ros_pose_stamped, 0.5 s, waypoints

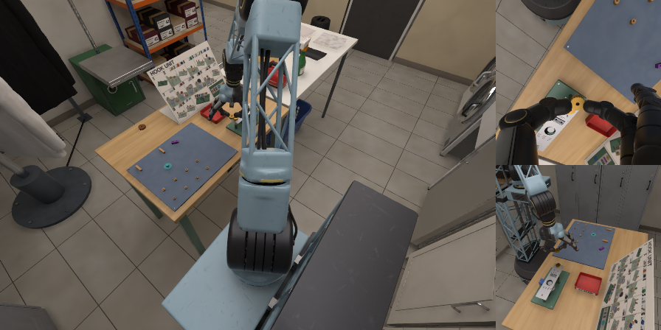R 545 -466 141, 7 6 -100, 83 55 10, 17, tips 0 -23 158, 30 100 174, 0 18 161, -30 101 173. Base. Camera -16 144 863, 36 -47 -81, -80 -60 0
pose: {position: {x: 0.5445, y: -0.4665, z: 0.1412}, orientation: {x: 0.470, y: 0.881, z: 0.044, w: 0.019}}
gripper: {position: 0.0172}
thumb: {thumb_x: 0.0000, thumb_y: -0.0225, thumb_z: 0.1581}
index: {index_x: 0.0303, index_y: 0.0997, index_z: 0.1737}
middle: {middle_x: 0.0000, middle_y: 0.0180, middle_z: 0.1606}
ring: {ring_x: -0.0303, ring_y: 0.1006, ring_z: 0.1734}
base: {forward: 0.0000, left: 0.0000, turn_left: 0.000}

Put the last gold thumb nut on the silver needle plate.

pose: {position: {x: 0.5537, y: -0.5796, z: 0.1413}, orientation: {x: 0.072, y: 0.996, z: 0.049, w: 0.002}}
gripper: {position: 0.0024}
thumb: {thumb_x: 0.0000, thumb_y: -0.0187, thumb_z: 0.1568}
index: {index_x: 0.0303, index_y: 0.0998, index_z: 0.1736}
middle: {middle_x: 0.0000, middle_y: 0.0122, middle_z: 0.1582}
ring: {ring_x: -0.0303, ring_y: 0.1004, ring_z: 0.1735}
base: {forward: -0.0001, left: 0.0000, turn_left: 0.000}
